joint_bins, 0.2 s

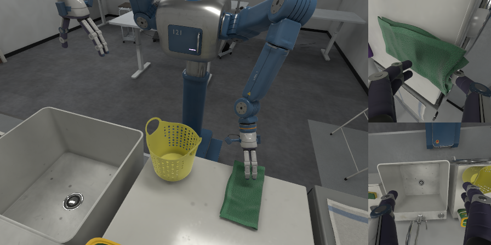R joints 161 0 84 0 -76 -90, 547 -225 392, 0 0 -100, 0 100 0, 126, tips 0 -75 146, 12 74 147, -12 74 147. L joints 126 26 114 -148 -31 127, 561 387 33, 49 27 -83, -85 -5 -52, 70, tips 0 44 145, 12 -43 147, -12 -43 147. Torso joints 774. Camera 1067 277 650, -72 -21 -66, -31 95 4

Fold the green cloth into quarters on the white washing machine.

128 128 128 128 128 128 255 128 128 128 128 128 128 128 128 128 132 127 127 135 131 122 141 128 128 128 128 128 128 128 128 128 128
